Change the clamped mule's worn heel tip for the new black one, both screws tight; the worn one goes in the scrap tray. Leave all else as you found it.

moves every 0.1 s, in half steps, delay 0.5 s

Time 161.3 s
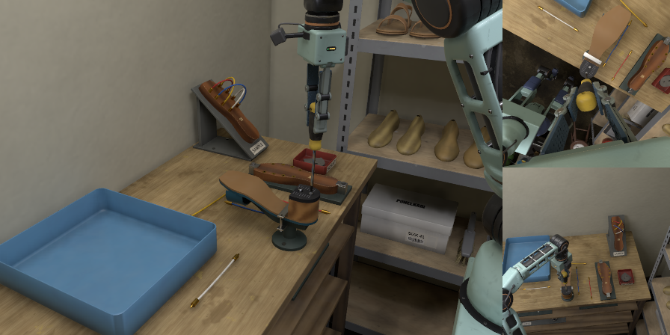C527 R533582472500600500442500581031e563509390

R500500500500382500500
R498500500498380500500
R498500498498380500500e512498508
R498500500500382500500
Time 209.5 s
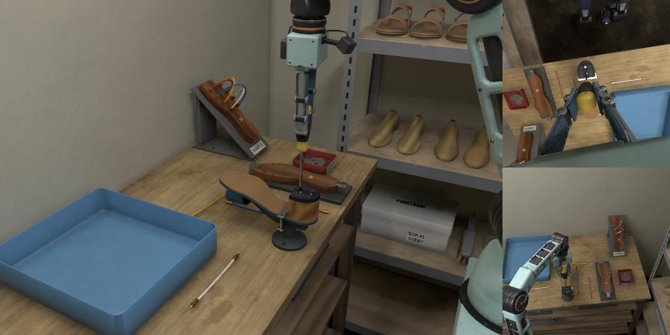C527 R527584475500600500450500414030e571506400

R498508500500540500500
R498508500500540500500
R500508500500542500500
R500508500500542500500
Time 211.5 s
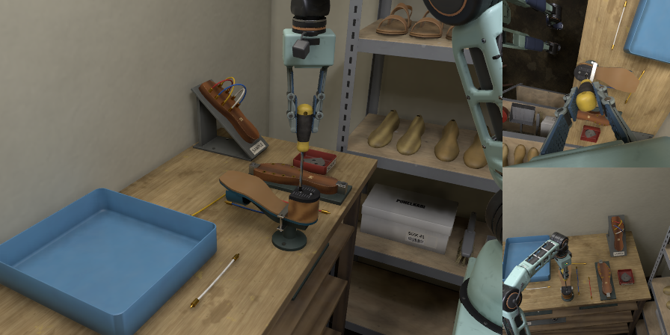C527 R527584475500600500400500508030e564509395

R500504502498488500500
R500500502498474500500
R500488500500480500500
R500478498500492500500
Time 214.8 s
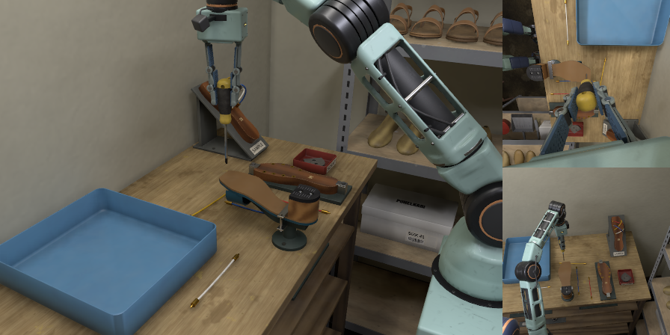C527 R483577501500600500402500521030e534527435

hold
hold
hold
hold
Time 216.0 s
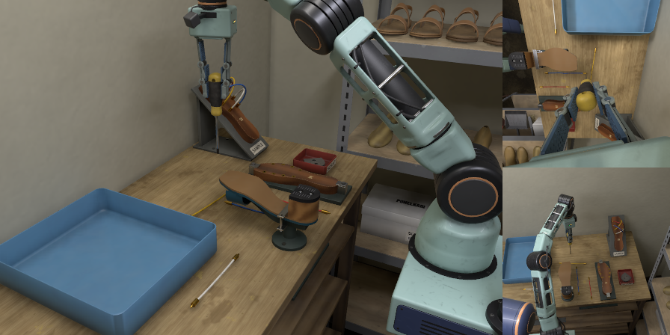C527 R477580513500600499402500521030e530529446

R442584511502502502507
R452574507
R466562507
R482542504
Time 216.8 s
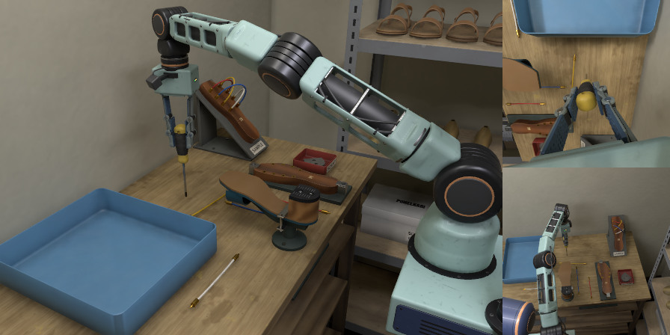C527 R454616517500600500402500522031e517553456

R500506500
hold
hold
R502506508
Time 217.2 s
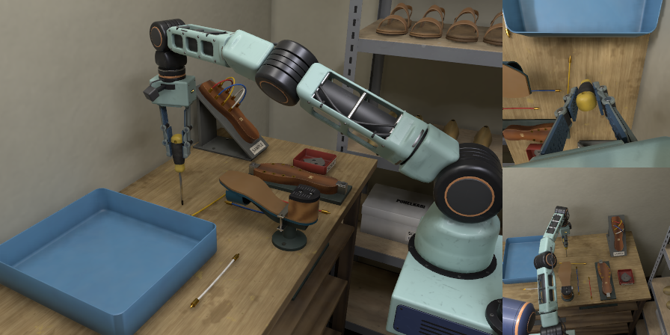C527 R453618517500600500402499522031e517554456

R506508518
R509510534504500498500
R513514546510500498500
R515518556514500496500
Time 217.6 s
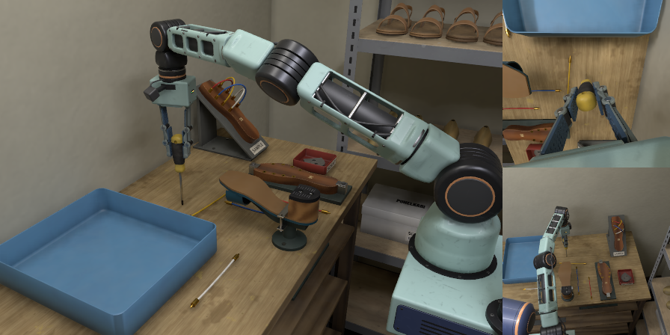C527 R453618517500600500402499522031e517554456

R515522562518500494500
R515526566522500494500
R515530564522500494500e490522496
R515532560524500495500
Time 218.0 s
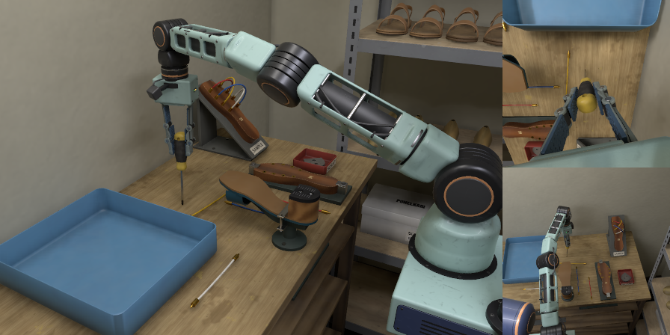C527 R455619525500600504402499522031e517556460

R513540556524500495500
R511546550524500495500
R511552546524498495500
R509558540524498493500
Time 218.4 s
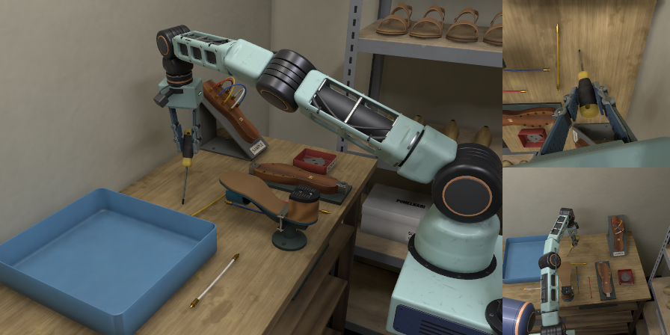C527 R459625538504598519402500522031e517561462

R507558532524500495500
R505556526520500496500
R506550520514500496500
R504542514
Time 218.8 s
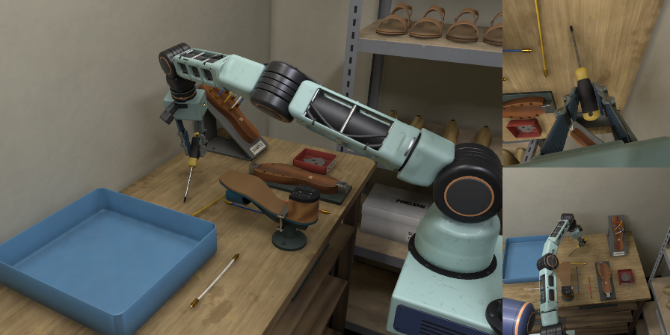C527 R461635548507594533402500522031e513565458

R502536508
R500526504
R500522502
R500516502502500500500
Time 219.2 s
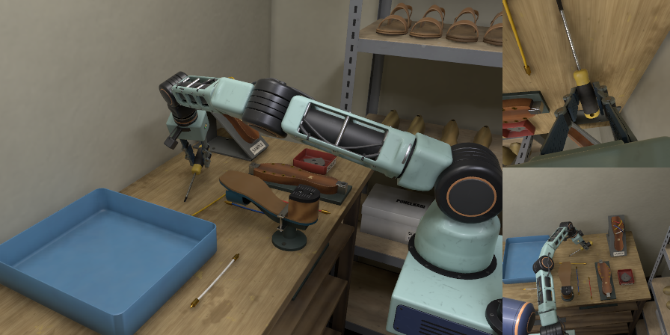C527 R462648554511588547402500522031e509572454

R502510502502500500525
hold
R500502500
hold
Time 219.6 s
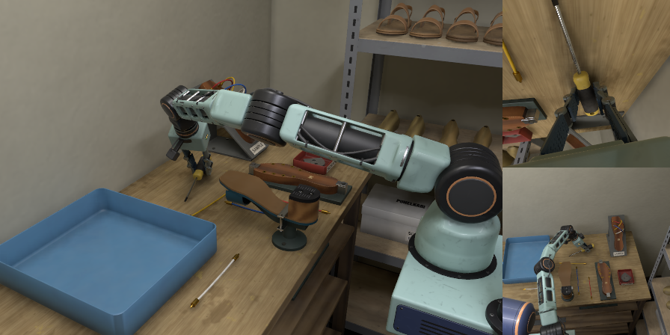C527 R462653555511588547402500522031e509576456

hold
hold
hold
hold
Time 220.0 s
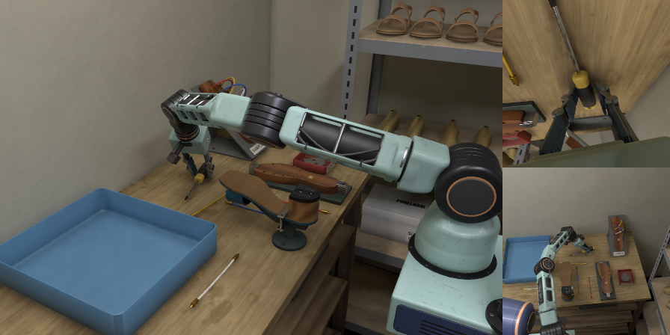C527 R462654556511587547402500522051e509577455

R500494500
R500486500
R500472496
R498460492
R494444484e498472480
R495436476e497468474
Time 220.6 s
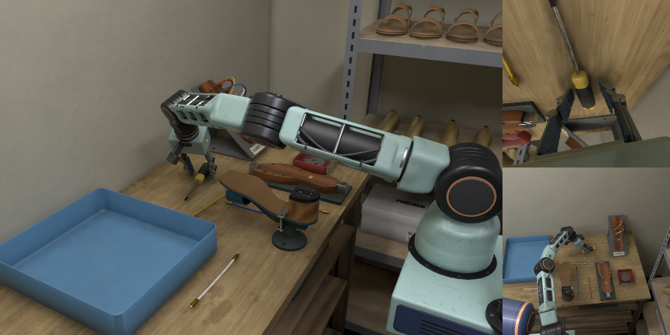C527 R462654556511587547402500522056e509577455

R493428468
R493426464
R493432466
R493444470
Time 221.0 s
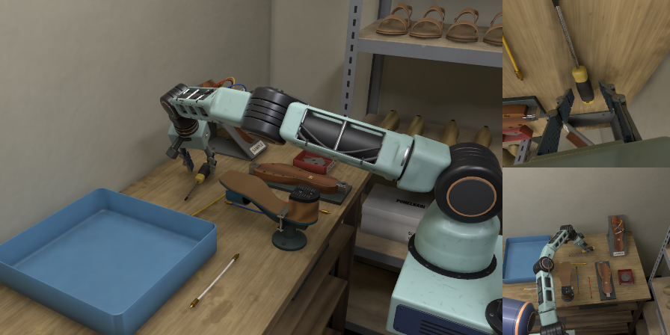C527 R462647555510587548402500522056e509572453

R494462480
R496478488
R498490496
hold
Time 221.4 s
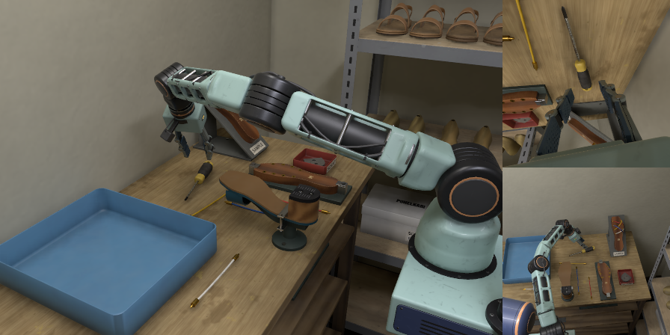C527 R460632547510587548402499522056e509563446

hold
hold
hold
hold
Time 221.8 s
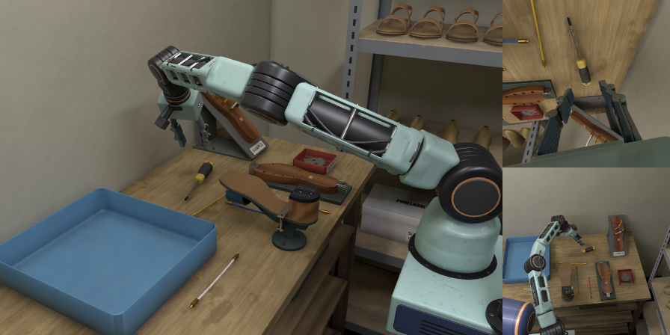C527 R460624543511587548402500522056e510560444

hold
hold
hold
hold
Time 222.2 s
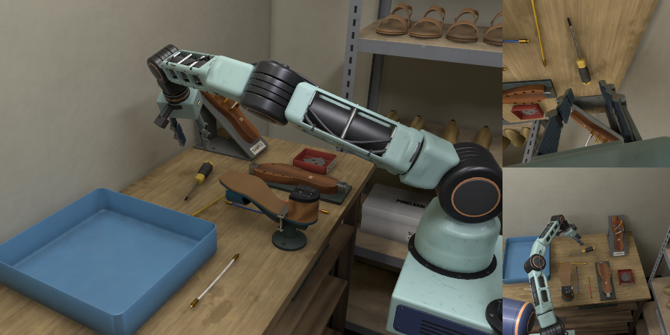C527 R460624543511587548402500522056e510560444

hold
hold
hold
hold
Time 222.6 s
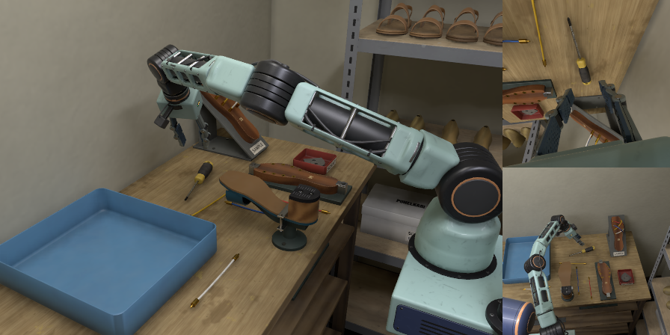C527 R460624543511587547402500522056e510560444

done
